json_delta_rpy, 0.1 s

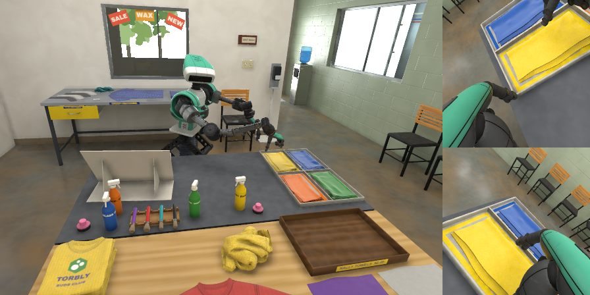R 664 -214 132, -1 8 -100, 68 73 5, 96, tips 15 -12 123, 23 106 124, 6 106 125, -10 40 66, -21 39 59. L 492 -107 141, -24 -26 -94, -83 -45 34, 96, tips 15 12 123, 23 -102 125, 6 -106 125, -10 -40 66, -22 -39 60. Base. Camera 738 -1777 806, -24 88 -41, 96 28 4

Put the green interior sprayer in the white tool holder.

{"base": {"forward": -4.0, "left": -2.7, "turn_left": 0.2}}
